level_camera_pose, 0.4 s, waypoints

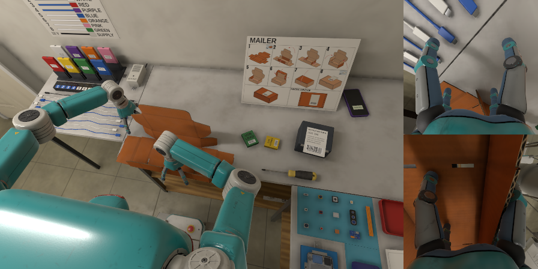R -210 877 318, -2 100 -8, -86 -6 -51, 126, tips 0 -75 122, 73 0 123, 0 74 123, -74 0 122. L -439 862 576, 3 100 0, 24 0 97, 126, tips 0 73 123, 73 0 123, 0 -72 123, -73 0 124. Base. Camera 1653, -11 87 48, 99 13 0
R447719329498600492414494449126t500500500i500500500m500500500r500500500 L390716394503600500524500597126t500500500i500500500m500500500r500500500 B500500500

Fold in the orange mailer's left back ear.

R448723329496599486414489450120t500519505i499500500m500498500r514500505 L391716384503600500524500597126 B501500500
